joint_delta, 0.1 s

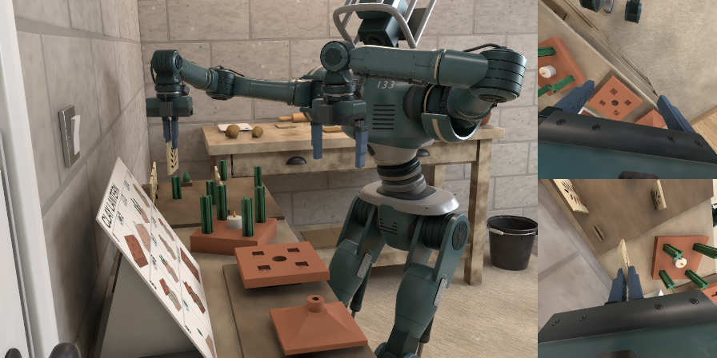R joints 99 45 -83 76 93 -104 -14, 538 -301 237, 1 -1 -100, -71 70 -1, 6. L joints 112 43 -92 110 -71 96 -113, 404 159 246, 0 0 -100, 0 100 0, 110. Torso joints 392. Base. Camera 1225 907 479, -62 -74 -24, -76 65 -3

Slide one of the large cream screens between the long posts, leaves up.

R514456498528529494623499 B500500500
